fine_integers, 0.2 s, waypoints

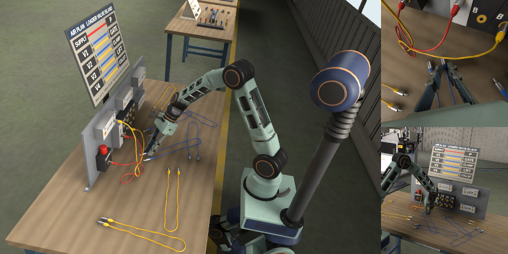R 546 -150 24, 39 31 -87, 63 -78 1, 21. Base. Camera 290 886 955, 6 -81 -59, -98 -15 11
54646,-14966,2446,-27198,-9636,-7323,2114,0,0,0

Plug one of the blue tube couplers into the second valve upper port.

55389,-14289,2246,-27199,-9631,-7339,2116,2,-1,0
